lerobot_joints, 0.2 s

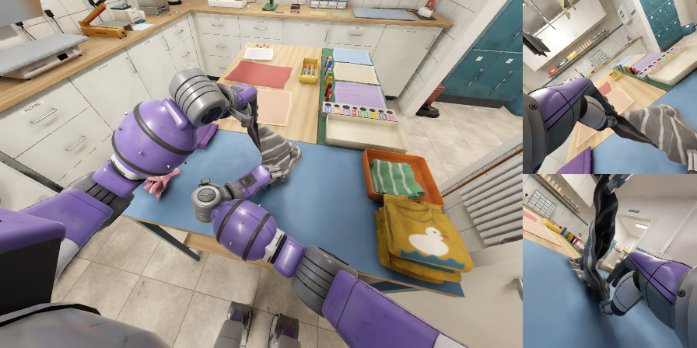R joints 44 -15 -71 71 -55 -115 93, 440 57 35, 46 -43 -78, 57 -53 63, 39, tips 15 20 124, 21 74 125, 4 74 125, -13 75 121. L joints 53 37 -32 125 23 -80 38, 526 132 198, 34 -6 -94, -92 16 -35, 0, tips 15 -40 125, 22 -53 127, 4 -51 125, -13 -47 122. Torso joints 497. Base. Camera 120 16 502, 58 13 -80, 21 -98 0
{"right_j1.pos": 43.7, "right_j2.pos": -14.7, "right_j3.pos": -70.8, "right_j4.pos": 70.9, "right_j5.pos": -55.4, "right_j6.pos": -114.5, "right_j7.pos": 92.8, "right_grip.pos": 41, "right_thumb_x.pos": 15.0, "right_thumb_y.pos": 19.9, "right_thumb_z.pos": 123.9, "right_index_x.pos": 20.8, "right_index_y.pos": 74.4, "right_index_z.pos": 125.2, "right_middle_x.pos": 4.3, "right_middle_y.pos": 74.0, "right_middle_z.pos": 125.2, "right_ring_x.pos": -12.8, "right_ring_y.pos": 75.1, "right_ring_z.pos": 121.5, "left_j1.pos": 52.7, "left_j2.pos": 36.8, "left_j3.pos": -32.2, "left_j4.pos": 124.6, "left_j5.pos": 22.6, "left_j6.pos": -80.3, "left_j7.pos": 37.9, "left_grip.pos": 0, "left_thumb_x.pos": 15.5, "left_thumb_y.pos": -39.6, "left_thumb_z.pos": 124.7, "left_index_x.pos": 22.3, "left_index_y.pos": -53.5, "left_index_z.pos": 126.6, "left_middle_x.pos": 4.0, "left_middle_y.pos": -50.9, "left_middle_z.pos": 125.0, "left_ring_x.pos": -12.7, "left_ring_y.pos": -47.2, "left_ring_z.pos": 121.5, "t1.pos": 497.1, "forward.pos": 0.0, "left.pos": 0.0, "turn_left.pos": 0.0}

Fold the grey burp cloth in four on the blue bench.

{"right_j1.pos": 45.2, "right_j2.pos": -13.7, "right_j3.pos": -71.9, "right_j4.pos": 70.6, "right_j5.pos": -52.8, "right_j6.pos": -114.7, "right_j7.pos": 94.0, "right_grip.pos": 41, "right_thumb_x.pos": 15.1, "right_thumb_y.pos": 19.6, "right_thumb_z.pos": 123.9, "right_index_x.pos": 20.6, "right_index_y.pos": 73.8, "right_index_z.pos": 125.1, "right_middle_x.pos": 4.4, "right_middle_y.pos": 73.9, "right_middle_z.pos": 125.1, "right_ring_x.pos": -12.8, "right_ring_y.pos": 75.2, "right_ring_z.pos": 121.4, "left_j1.pos": 52.8, "left_j2.pos": 36.8, "left_j3.pos": -32.2, "left_j4.pos": 124.6, "left_j5.pos": 22.6, "left_j6.pos": -80.4, "left_j7.pos": 37.9, "left_grip.pos": 0, "left_thumb_x.pos": 17.3, "left_thumb_y.pos": -62.0, "left_thumb_z.pos": 114.5, "left_index_x.pos": 19.5, "left_index_y.pos": -36.0, "left_index_z.pos": 119.4, "left_middle_x.pos": 4.5, "left_middle_y.pos": -44.6, "left_middle_z.pos": 121.6, "left_ring_x.pos": -12.7, "left_ring_y.pos": -47.1, "left_ring_z.pos": 121.5, "t1.pos": 497.0, "forward.pos": 0.0, "left.pos": 0.2, "turn_left.pos": 0.0}
